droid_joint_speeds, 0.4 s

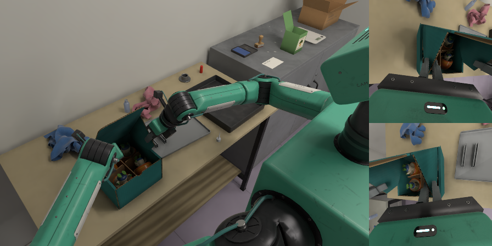R joints 68 17 -76 104 -134 80 76, 597 73 203, 46 29 -84, 17 -96 -24, 10. L joints 57 60 -62 119 -119 66 53, 591 251 202, 48 -26 -84, -11 -96 24, 10. Torso joints 695. Base. Camera 31 467 906, 52 -52 -68, -68 -74 4

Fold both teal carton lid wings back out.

[0.10, -0.07, 0.15, -0.26, 0.47, 0.11, -0.20, 0.92, 0.20, -0.15, 0.04, -0.26, 0.44, 0.33, -0.14, 0.92, 0.000, 0.000, 0.000, 0.000]
